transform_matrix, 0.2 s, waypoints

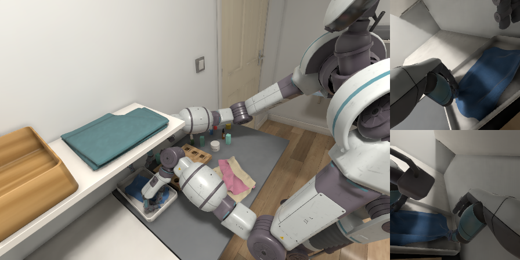R 863 62 111, 23 24 -94, 65 69 34, 54, tips 21 21 153, 30 95 154, 6 95 155. L 725 187 26, 0 0 -100, -58 -81 0, 0, tips 23 -55 148, 30 -72 152, 6 -71 151. Base. Camera 358 603 755, 27 -78 -57, -96 -27 -9
right matrix: -0.728 0.645 0.232 0.863 0.686 0.686 0.244 0.062 -0.002 0.336 -0.942 0.111; gripper: 0.054; thumb: 0.021 0.021 0.153; index: 0.030 0.095 0.154; middle: 0.006 0.095 0.155
left matrix: 0.812 -0.583 0.002 0.725 -0.583 -0.812 0.004 0.187 0.000 -0.004 -1.000 0.026; gripper: 0.000; thumb: 0.023 -0.055 0.148; index: 0.030 -0.072 0.152; middle: 0.006 -0.071 0.151
base: 0.000 0.000 0.000

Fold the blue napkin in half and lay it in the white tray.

right matrix: -0.728 0.646 0.232 0.863 0.686 0.686 0.243 0.062 -0.002 0.336 -0.942 0.110; thumb: 0.021 0.020 0.153; middle: 0.006 0.095 0.154
left matrix: 0.808 -0.589 0.007 0.725 -0.589 -0.808 0.009 0.187 0.001 -0.012 -1.000 0.024; thumb: 0.023 -0.054 0.149; index: 0.030 -0.068 0.152; middle: 0.006 -0.073 0.153
base: -0.001 0.000 0.000
